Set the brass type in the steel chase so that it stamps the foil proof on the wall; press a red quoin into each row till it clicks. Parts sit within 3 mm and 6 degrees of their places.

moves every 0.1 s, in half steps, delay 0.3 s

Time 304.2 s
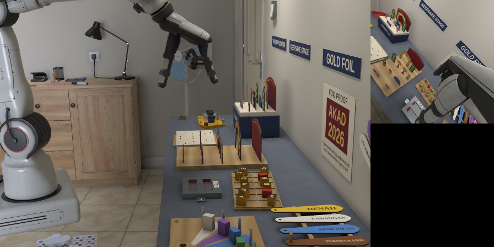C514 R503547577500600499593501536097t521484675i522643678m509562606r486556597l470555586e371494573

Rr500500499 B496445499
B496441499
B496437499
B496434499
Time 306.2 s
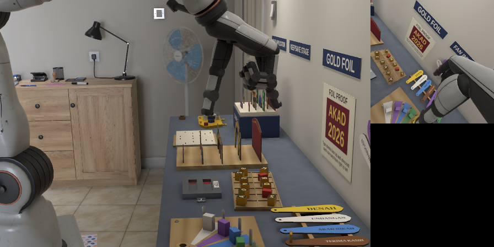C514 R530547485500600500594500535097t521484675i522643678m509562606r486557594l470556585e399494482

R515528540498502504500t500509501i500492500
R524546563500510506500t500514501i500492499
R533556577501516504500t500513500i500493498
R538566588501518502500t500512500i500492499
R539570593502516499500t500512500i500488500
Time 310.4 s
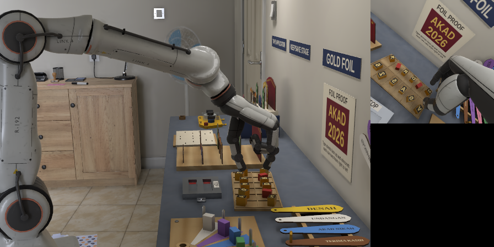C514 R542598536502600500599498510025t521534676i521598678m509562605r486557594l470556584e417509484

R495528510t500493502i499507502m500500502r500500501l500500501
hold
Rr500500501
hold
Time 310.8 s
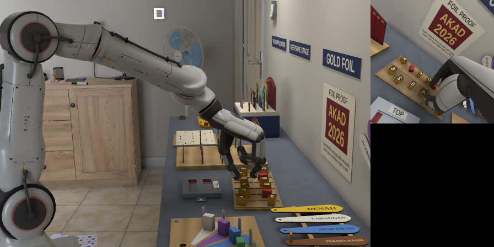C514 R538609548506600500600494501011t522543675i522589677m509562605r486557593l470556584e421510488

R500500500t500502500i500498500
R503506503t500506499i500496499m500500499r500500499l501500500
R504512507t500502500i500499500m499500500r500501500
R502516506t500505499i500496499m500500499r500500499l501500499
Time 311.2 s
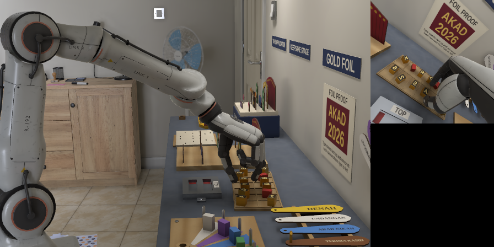C514 R538610549506600501600494501018t522538677i522594678m509562606r486557594l469556584e422510489

R500518503500500500500t499500500i499500500m500500501r500500501l500500501
R499518498t500503500i500497500l500500501
R499512498i500498501m500500501
R499504498t500503500i500497500
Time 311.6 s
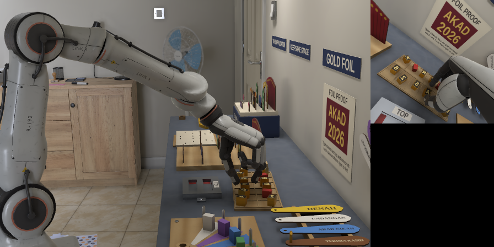C514 R539613550505600500600495501013t522542676i522592678m509562605r486557593l470556584e423511490

R499500498t500503500i500496500
Rt500503500i500495500
Rt501507498i501491498m500500498r500500498l501500498
Rt502517495i503482494m500499495r500500496l501500496
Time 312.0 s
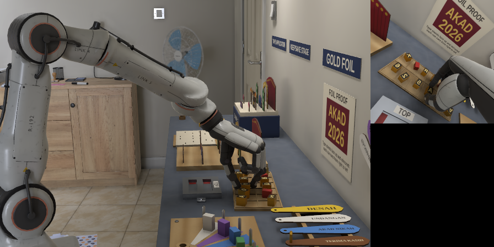C514 R539616550505600500600495501009t522545676i522589678m509562606r486557594l470556585e424511491

Rt502526491i504475490r500500496
R499496498m500500495r500500496l501501496
R499490498t502527491i504475491m500500495r500500496l501501496
R499480498t503527491r500500496
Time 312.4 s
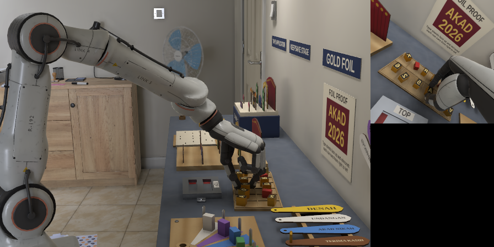C514 R539616550505600500600495501006t522546676i522586678m509561603r486557592l470556583e424511491

R499472498m500500496r500501496l500501497
R500468500m500500496r500501496l500501497
R499468498
R499478498m500500496r499501496l500501497
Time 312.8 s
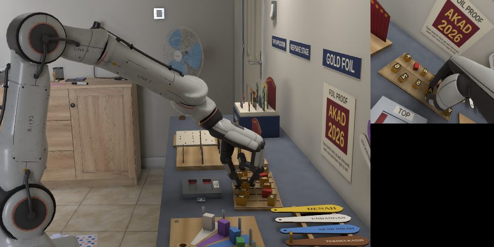C514 R538614550505600500600495501005t521547676i522586678m509561597r486557587l470557578e424511490

hold
Rm500501497r499502498l500501498
hold
R497496497m500502498r500502499l500501499
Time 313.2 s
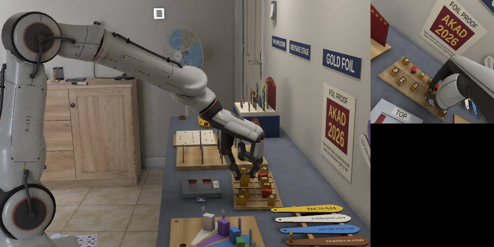C514 R539608550506600500600494501005t521547676i522586678m510561593r486558582l470558574e422510489

R485484497
R466472500502500496500
R433470501502500487500
R405476502503502482500
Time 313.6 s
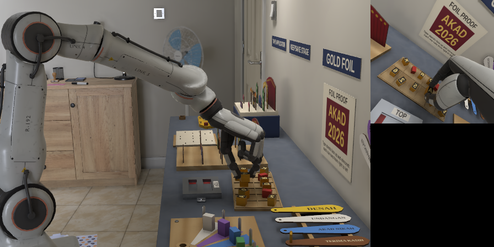C514 R538608550505600500600495501006t521547676i522586678m510563589r486560580l469560572e422510489

R395482502504502483500
R402490502502502487500
R440514501500502494500
R477534501500500500500
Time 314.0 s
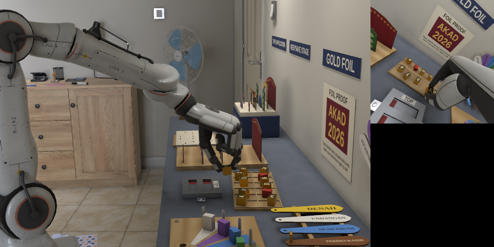C514 R523602551516599503599484500006t521547676i522586678m510564589r486560580l469560572e410509481

R497532500
hold
hold
hold
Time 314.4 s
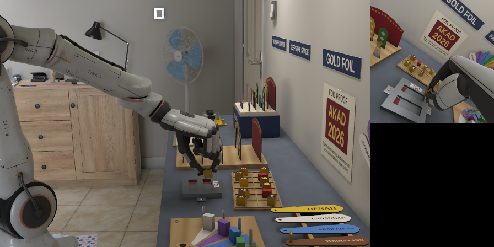C514 R512606552521598503598479499006t521547676i522586678m510564589r486560580l469560572e403510473

R502506499498500501500
R501514502497500503500
R501518502497500503500
R501516502
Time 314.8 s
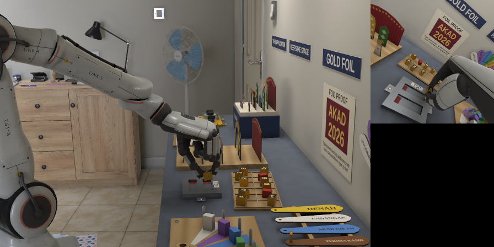C514 R512606552520598503598480499006t521547676i522586678m510564589r486560580l469560572e404510473

R500516500498500501500
R499516498
R500514497
R500510497
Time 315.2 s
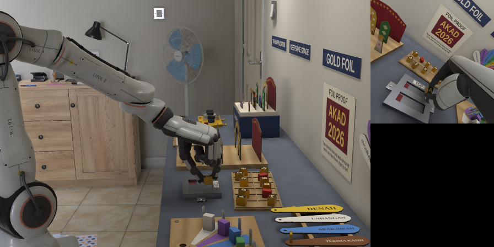C514 R513610552519598501598481499006t521547676i522586678m510564589r486560580l469560572e406509476

R499506498
hold
R496500498
R496500498
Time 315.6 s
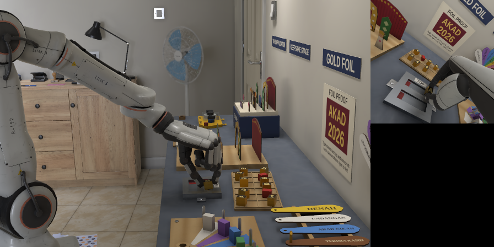C514 R513613552518598501598482499006t521547676i522586678m510564589r486560580l469560572e407509477

R496500498501500502500
R496500498501500504500
R500500497501502510500
R503502497499502514500
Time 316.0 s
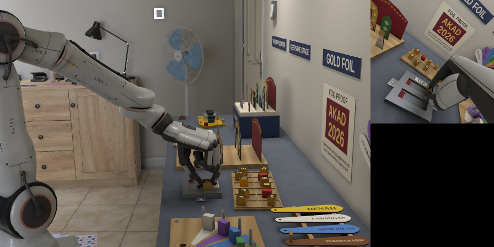C514 R512614552518598501598482499006t521547676i522586678m510564589r486560580l469560572e407509477

R507504496499500517500
R507504496500500516500
R506502495500500513500
R503500495501500507500
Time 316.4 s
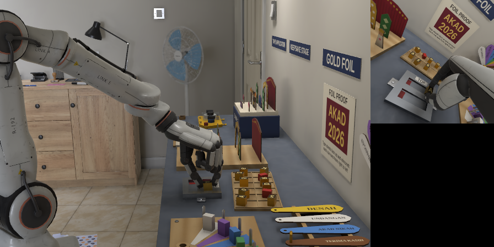C514 R512614552511599501599489499006t521548676i522587678m510564589r486560580l469560572e408509478

hold
hold
hold
Rt501513496i502486496
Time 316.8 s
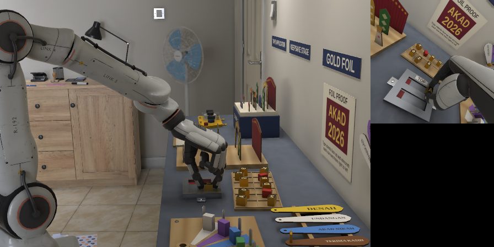C514 R513615551503600501600497499006t521548676i522587678m510564589r486560580l469560572e410509480

R500500500t499500500i500499500
Rt500499500i500501500
Rt500499500i500501500
R500498497t501498500i500501500
R502490499t501500500i500499500
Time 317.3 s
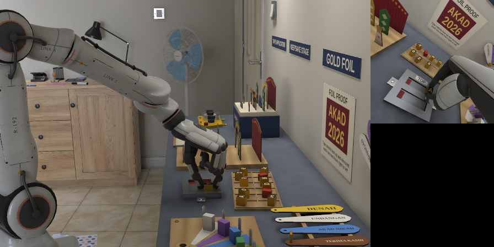C514 R513615551503600501600497499008t521547676i522588679m510564589r486560580l469560572e410509481

R503470500t500495500i499504499m500499502r500499501l500499501
R508450506500496500500t500488500i499510499m500498507r500499502l501498505
R538444526500480500500i500510500m500499505r500498509l500498504
R570454546500466500500m499499510r500498506l501498507
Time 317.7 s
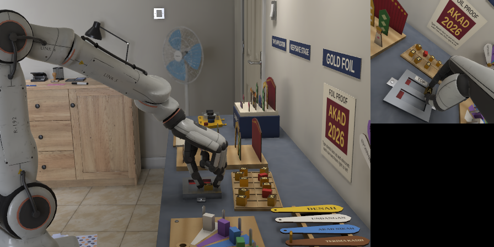C514 R513614551503600501600497499010t521545676i522589679m510564589r486560580l469560572e410509480

R577474548500458500500t500499500r500499504l500500505
R569488541502454499500m500500504r500500503l500501504
R558492535502454496500m500500503r500500503l501500502
R554494533502456496500m500500503r500500503l501500502
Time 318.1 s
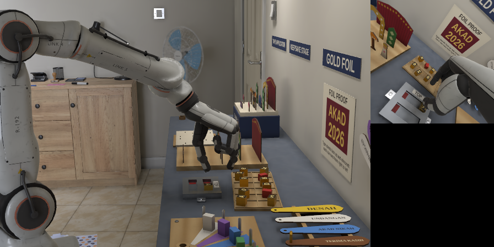C514 R523604558502600501599498516026t521533676i522599678m509561599r486558587l469557579e412509483

R551496530505458496500m500500503r500500503l501499501
R549498527505460496500m500501503r500500503l500499501
R551498530505458496500l500499501
R555500534503458497500t500501500i500498500l501499502
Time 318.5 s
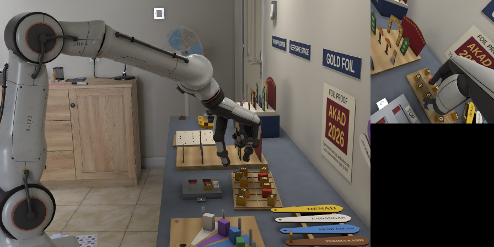C514 R536603566502600501587498548025t521534677i522600678m509561603r486557591l469557583e423511490

R562506539504460499500
R569512544504462499500t501509499i501490498m500500498r500500499l501500499
R559526536503472500500t500503500i499496500m499500500r500500501l500499500
R538538523503484500500t500505499i500494499m500500499r500500499l500500499
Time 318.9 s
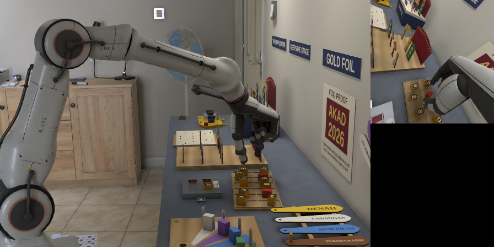C514 R547603574503600502568496573025t521534676i522599678m509562606r486557593l470556584e436514495

R515532508t499497501i499502501m500500501r500500501l500500501
Rt500499500
R499500498
R499498498502500499500
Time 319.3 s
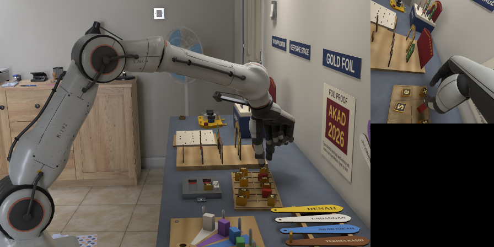C514 R558609581502600503554496584016t522540676i522593678m509562604r486557593l470555584e452523502

hold
hold
R495504504i500497500
R492512506t500501500i500496499
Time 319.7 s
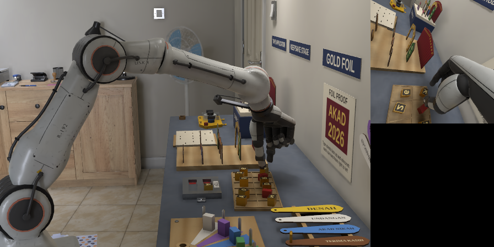C514 R558610581502600504554495584019t522538676i522595679m509562605r486557594l470555585e453523502

R494520505t500508498i501489497m500500498r500500497l500500498
R496522501t500503501i500497500m500500501r499500500l501500500
R497518500t500501501i500498501m500500501r500500501
R499512498t500500501i500499501r500500501l500500501
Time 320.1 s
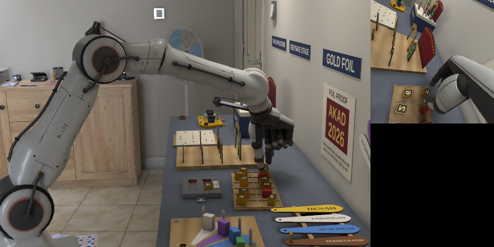C514 R557612582502600504554495584016t522539676i522592678m509562605r486557594l470555585e453523503

R499506498t500504500i500495500
Rt500505500i500495500
Rt500501500i500498500
Rt501511497i502489496m500500497r500500498l501500498
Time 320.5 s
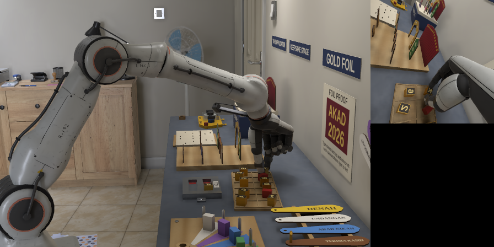C514 R557616582502600504554495584011t522543677i522587678m509562605r486557594l470555585e454524503

Rt502521493i504479492m500499495r500500496l501501496
Rt502527491i504474490r500500496
R499494498i504475490m500500495r500500496l501501496
R499490498t503527491i505474490m500500495r500500496l501501497
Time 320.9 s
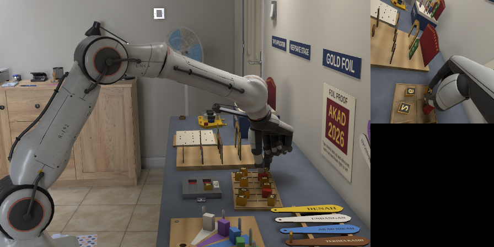C514 R557616582502600504554495584007t522545677i522585678m509562604r486557592l470556583e454524503

R499480498r500500496l501501497
R499472498i504474490m500500496r500501496l500501497
R499466498m500500496r500501496l500501497
R499466498m500500496r499501496l500501497
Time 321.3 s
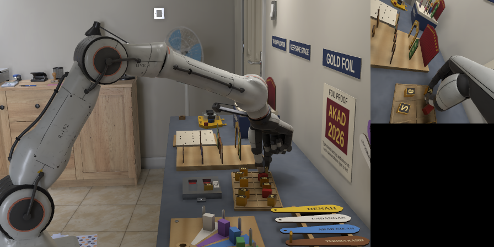C514 R557615582502600504554495584006t521546676i524584678m509561597r486557587l470557578e454524503

R499476498m500501496r499501497l500501497
hold
Rm500502498r500502498l500501498
hold
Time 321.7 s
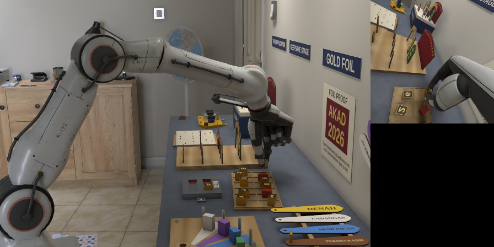C514 R557609582503600504554495584006t521546676i523584678m509561592r486558582l470559574e452523502

R497494497
R488480492502504499500m500501499r499502499
R473464484502510499500
R453462472503522497500
R439474465503532497500
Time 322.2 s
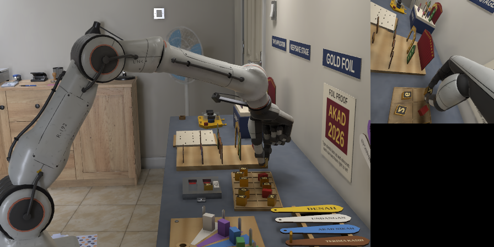C514 R557608582502600504554495584007t521546676i523584678m509564590r486560580l469560572e452523502

R439486465503538497500
R446492467503538497500
R454496473502536499500
R459496477500534497500
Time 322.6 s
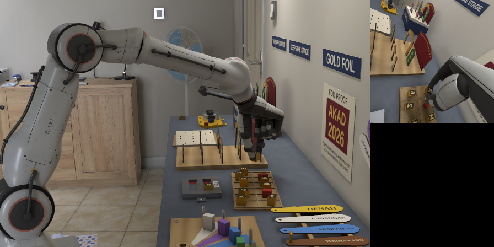C514 R548602577505600506566492575007t521546676i523584678m509565589r485561579l469560572e439515497

R464496478500532497500t504527491
R465498480500530497500
R464500478500530497500
R461498478500532497500
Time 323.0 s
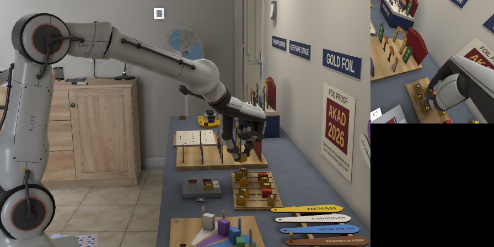C514 R538601571509599507584489553007t521546676i523584678m509564589r485561579l469560572e425511490

R455498475499536496500
R450500472499540496500
R439508465499542496500
R424522457499544496500
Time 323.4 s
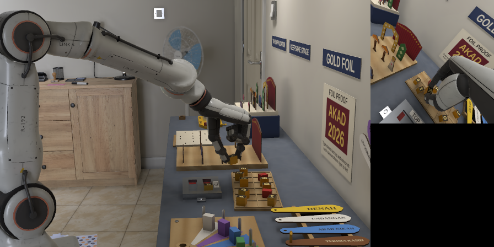C514 R531601567513599507593486533007t521546676i523584678m509564589r485561579l469560572e416509486

R432538460499536496500t505527491i503475490
R466546479
R491542492
R499522498
